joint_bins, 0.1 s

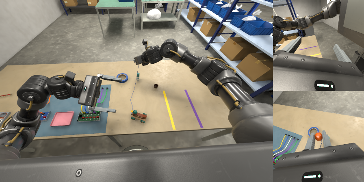R joints 71 21 -66 88 -52 -39 -82, 709 -43 280, 68 39 -63, 50 -87 0, 24. L joints 33 38 -20 138 -56 21 -124, 334 63 402, -18 -98 -7, -92 19 -35, 110. Torso joints 822. Base. Head -3 54. Camera 123 -4 707, 59 -3 -81, -6 -100 0

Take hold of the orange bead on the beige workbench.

132 131 130 126 124 130 130 1 128 128 128 128 128 128 128 255 128 128 128 128 128 128
